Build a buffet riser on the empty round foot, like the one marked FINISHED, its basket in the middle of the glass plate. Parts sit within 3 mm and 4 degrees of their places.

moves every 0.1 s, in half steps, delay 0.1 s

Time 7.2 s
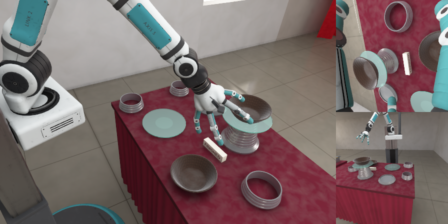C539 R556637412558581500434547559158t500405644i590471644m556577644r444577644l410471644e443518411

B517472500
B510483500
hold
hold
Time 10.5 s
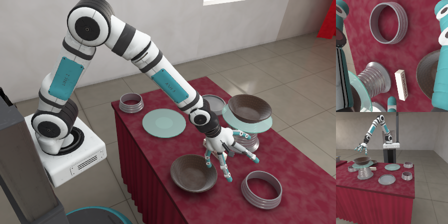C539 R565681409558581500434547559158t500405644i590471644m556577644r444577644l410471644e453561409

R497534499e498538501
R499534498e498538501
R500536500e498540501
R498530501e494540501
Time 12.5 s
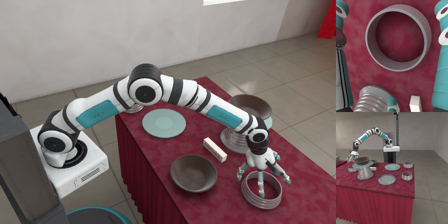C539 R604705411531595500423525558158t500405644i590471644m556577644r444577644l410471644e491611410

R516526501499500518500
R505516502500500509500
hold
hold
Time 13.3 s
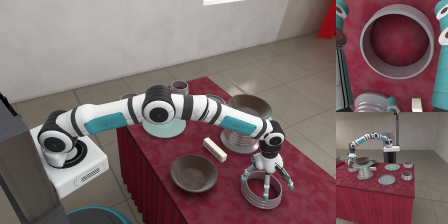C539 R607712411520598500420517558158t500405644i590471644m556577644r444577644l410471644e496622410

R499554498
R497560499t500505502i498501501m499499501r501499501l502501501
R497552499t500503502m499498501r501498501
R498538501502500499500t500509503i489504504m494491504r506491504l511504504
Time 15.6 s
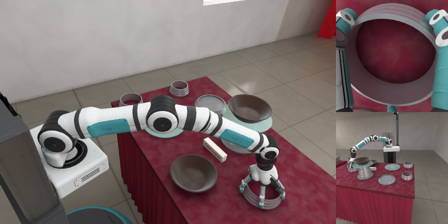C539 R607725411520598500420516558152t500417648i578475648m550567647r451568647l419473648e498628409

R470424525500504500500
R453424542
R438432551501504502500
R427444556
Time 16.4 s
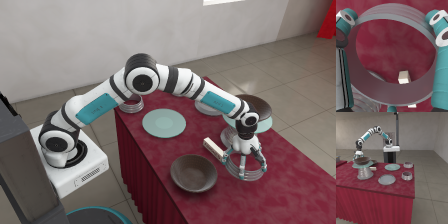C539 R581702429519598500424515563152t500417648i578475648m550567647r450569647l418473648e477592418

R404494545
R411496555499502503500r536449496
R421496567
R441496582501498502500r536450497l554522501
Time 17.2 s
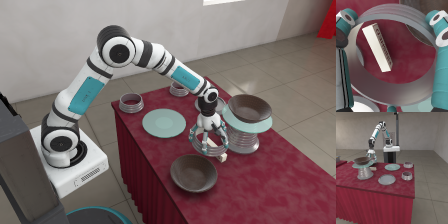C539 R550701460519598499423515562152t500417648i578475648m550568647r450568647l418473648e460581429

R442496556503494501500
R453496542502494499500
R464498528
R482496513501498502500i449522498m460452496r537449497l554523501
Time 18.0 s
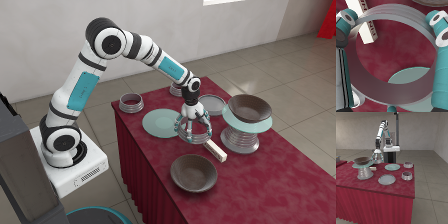C539 R537701473518598501420514558152t500417648i577476648m550568647r450569647l418473648e455579432

hold
hold
R501496497t500536502i450522497m459451495
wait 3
B500501499
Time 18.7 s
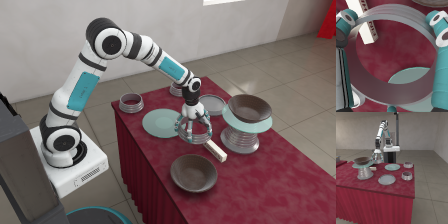C539 R538701473518598501420514558152t500417648i577476648m549568647r450569647l418474648e455579432

B500505496
Ri451522497r538449496l553524500 B499510492
B499516489
B498522485
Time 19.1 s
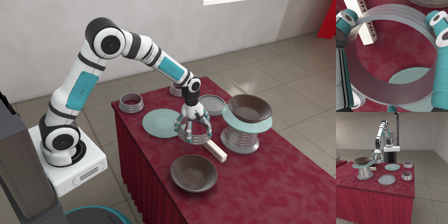C539 R536701473518598500422514560152t500418648i578476648m550568647r450569647l418474648e453579434

Rt500535503i451522498m459452496 B498527480
B498531476
B498536473
B498541470
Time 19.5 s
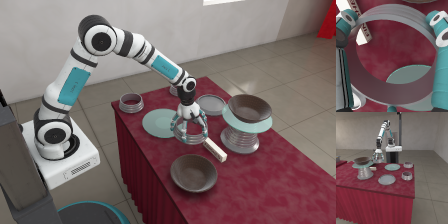C539 R531701472518598499426514566152t500417648i578476648m550568647r450569647l418474648e445579439

B498545467
B498549464
B498553461
B498557458
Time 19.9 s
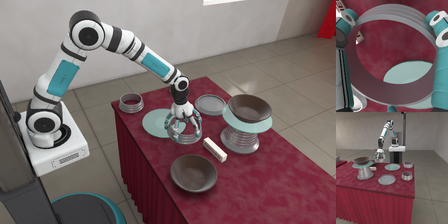C539 R522701473517598497435514574152t500417648i578476648m550568647r450569647l418474648e434579450

Rt500534503i452522498m458451495r538448496 B497560455
B497563453
B498565452
B498567451
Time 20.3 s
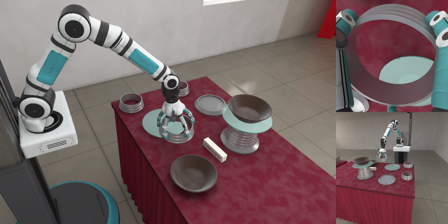C539 R513701474517598495444514582152t500417648i578476648m549568647r450569647l418474648e422579464

B498569449
Ri453522498l552525501 B498570448
B498571447
B497571447
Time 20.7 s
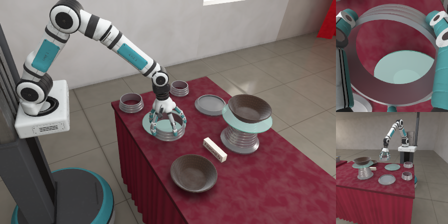C539 R503701478516598492458514590152t500417648i578476648m549568647r450569647l418474648e411579482

B497572447
B498571447
B498570447
B498569448
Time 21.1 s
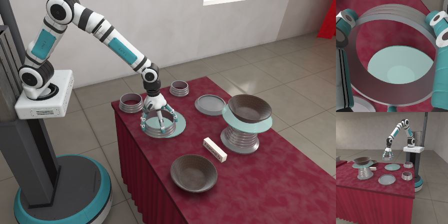C539 R491701484514598489475514596152t500417648i578476648m549568647r450569647l418474648e402579503

B498568450
B498566452
B497563453
B497560455
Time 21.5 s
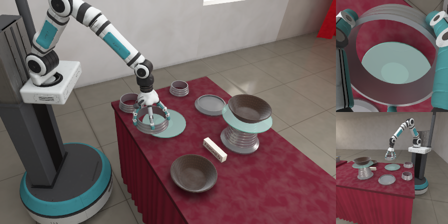C539 R483701491512598487490514598152t500417648i578476648m549568647r450569647l418474648e397579522

Rt500533503i454522498r539447496 B498557457
B498554460
B498551463
B497547466
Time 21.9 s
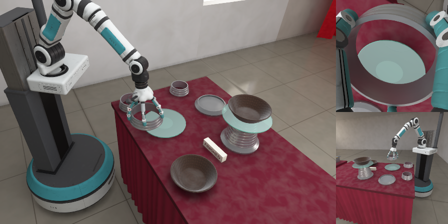C539 R478701496511598486500514599152t500417648i578476648m549568647r450569647l418474648e396579539

B498542469
B498537472
Ri455522499m457451495l551526501 B498532475
B498527479
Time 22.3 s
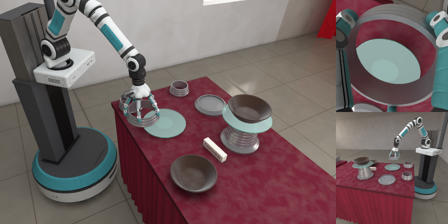C539 R473701501510598485510514598152t500417648i578476648m549568647r450569647l418474648e396579551

B499522484
B499517488
B499512491
B499507495
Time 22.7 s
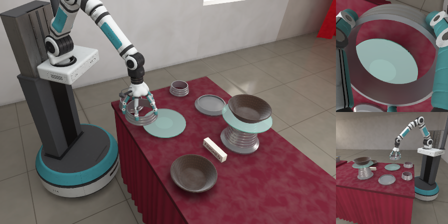C539 R472701503509598485513514598152t500417648i578476648m549568647r450569647l418474648e396579556

B500503498
R497498499 B501505496
B501512491
B502520486
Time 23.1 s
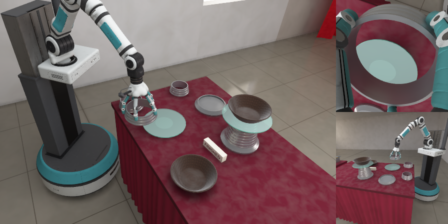C539 R471701503509598485515514598152t500417648i578476648m549568647r450569647l418474648e397579558

B503527482
B504533477
Rt500532503i456522499m457452495r539446495l551527501 B505539473
B506544469
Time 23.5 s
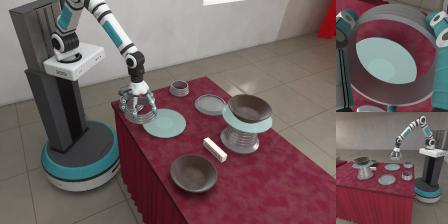C539 R471701508508598484521514597152t500417648i578476648m549568647r450569647l418474648e401579567

B507549465
B508554461
B509558458
B509562456
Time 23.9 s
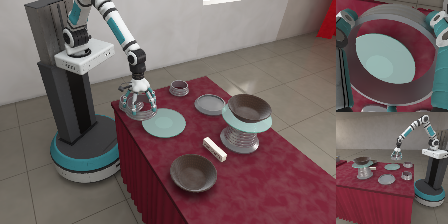C539 R472701514506598483533514593152t500417648i578477648m549568647r450569647l418474648e409579581

B510565454
B510567452
B511569451
Ri457521499m456452495r540446495 B511570450
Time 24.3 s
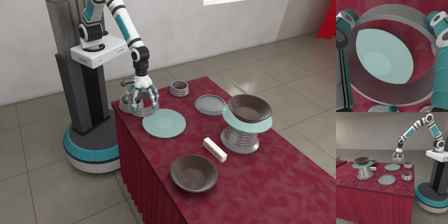C539 R474701522503598483546514588152t500417648i578477648m549568647r450569647l418474648e422579598

B511570450
B511570450
B511569450
B510568451
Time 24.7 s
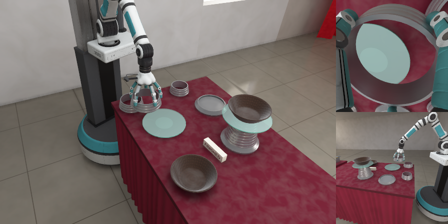C539 R477701530501598482559514580152t500417648i578477648m549568647r450569647l418474648e437579613

B510566453
B509563455
B509559458
Rt500531503i458521499l550528500 B508555461
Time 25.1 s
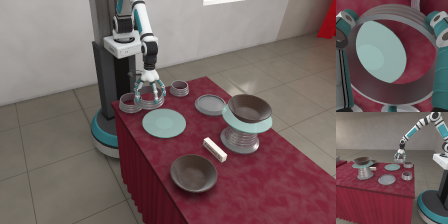C539 R482701537498598482569514571152t500417648i578477648m549568647r450569647l418474648e453579625

B507551464
B506546467
B506540471
B505534476
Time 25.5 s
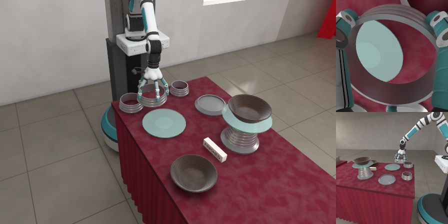C539 R485701542496598483576514563152t500417648i578477648m549568647r450569647l418474648e466579632

B503528480
B502522484
B502515489
B501508494
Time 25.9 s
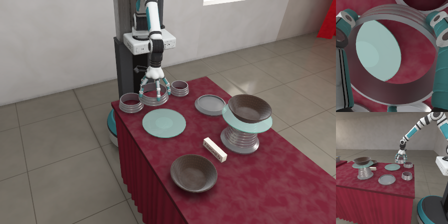C539 R487701544495598483579514559152t500417648i578477648m549568647r450569647l418474648e472579635

hold
hold
Ri459521499m455453494r540445494
hold
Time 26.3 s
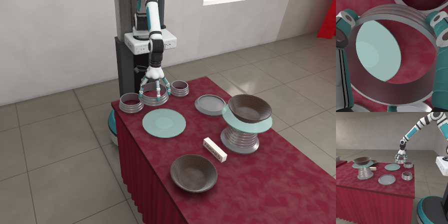C539 R486701544495598483580514559152t500417648i578477648m549568647r450569647l418474648e472579635

hold
R523498507500498500500
R548500513500494500500
R572502517500494500500
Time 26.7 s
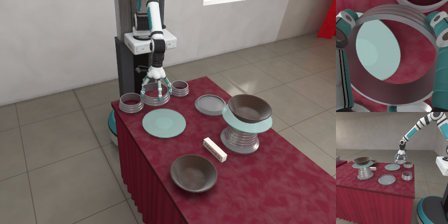C539 R492701545496598483578514561152t500417648i578477648m549568647r450569647l418474648e474579635

R589504521500494500500
R600504522500492500500
R603506523500494500500
R606506524500496500500
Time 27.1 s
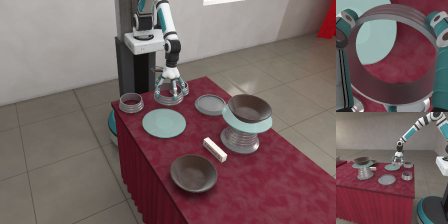C539 R516703550496598483575515564152t500417648i578477648m549568647r450569647l418474648e483581635

R606504524t500530503i460521499m454452494r541444494l550529500
R603504523499498498500
R603506523497498499500
R606506524
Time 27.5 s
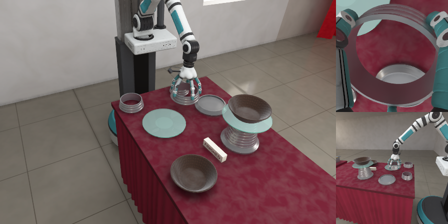C539 R537705554496598482574515565152t500417648i578477648m549568647r450569647l418474648e493585635

R606504524
R603506523500498500500
R600510522
R591514520499498498500
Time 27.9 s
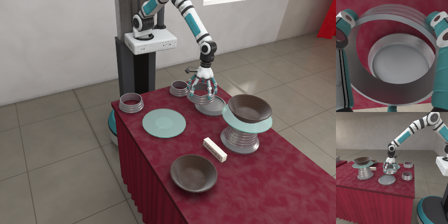C539 R561707559495598482574516566151t500417648i578477648m549568647r450569647l418474648e505592635

R576520518i461520500m454453494l549529500
R552524511499498498500
R528526507
R511516504
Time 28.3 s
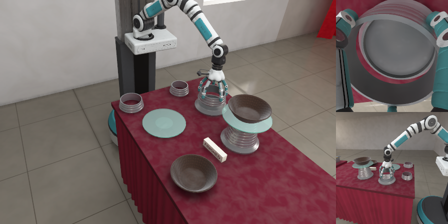C539 R574714562495598481573516567151t500417648i578477648m549568647r450569647l418475648e513599634

hold
hold
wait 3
R496496500
hold
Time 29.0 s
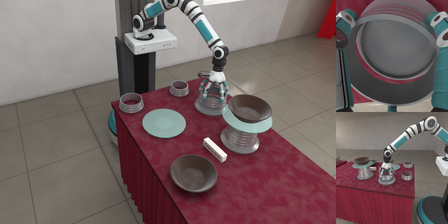C539 R574714562496598481573516567151t500417648i578477648m549568647r450569647l418475648e513599633

hold
hold
R495506504
R494514507
